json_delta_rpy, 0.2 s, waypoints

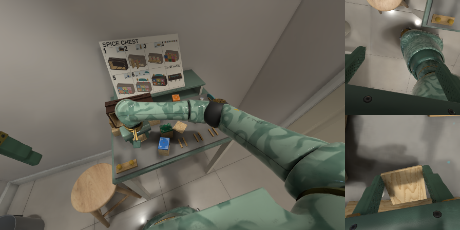R 464 51 862, 10 2 -99, -27 96 0, 60. L 307 275 1125, 0 0 -100, 0 -100 0, 110. Base. Head -16 48. Camera 152 -21 1346, 64 -18 -74, -27 -96 0

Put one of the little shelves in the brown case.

{"right": {"position": {"x": 15.7, "y": 3.1, "z": 40.5}, "rotation": {"roll": 0.5, "pitch": -0.1, "yaw": -6.0}, "grip": 0.45}, "left": {"position": {"x": 0.0, "y": -0.1, "z": 0.0}}, "base": {"forward": 0.0, "left": 0.1, "turn_left": 0.0}, "head": {"pan": 0.2, "tilt": 0.0}}
